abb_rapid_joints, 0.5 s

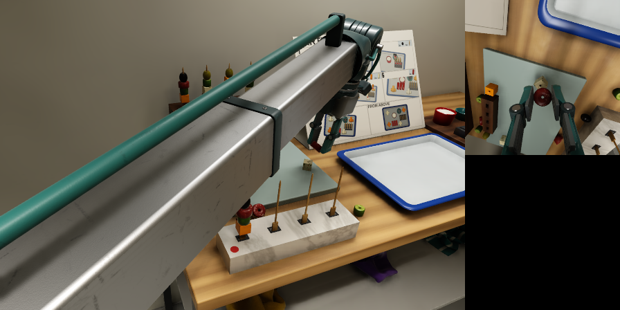R joints 57 96 252 246 9 -95 17, 594 -788 89, 14 6 -99, -95 -27 -15, 26. Torso joints 579. Base. Camera 70 -347 442, 79 -34 -52, -38 -92 3
MoveAbsJ [57.5,96.3,251.9,246.3,8.8,-94.9,17.2], vmax, fine, tool0;
g_MoveTo 26.2;
Set_torso [578.7];
Set_base [0.0,0.0,0.0];

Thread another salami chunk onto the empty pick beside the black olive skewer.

MoveAbsJ [59.8,99.0,191.8,186.4,15.1,-89.1,-5.9], vmax, fine, tool0;
g_MoveTo 21.5;
Set_base [-0.2,0.0,0.0];
